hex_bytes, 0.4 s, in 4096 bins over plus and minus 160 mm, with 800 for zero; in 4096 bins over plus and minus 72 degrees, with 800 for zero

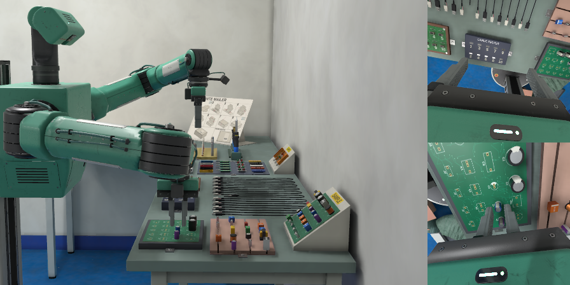R -95 446 1494, 0 100 -1, 100 0 -1, 21. L -51 211 1866, 0 100 0, 2 0 -100, 110. Camera 503, 0 15 99, 100 -1 0

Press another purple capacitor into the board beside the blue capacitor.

659A9071D800800800CF08007FE800800800800000
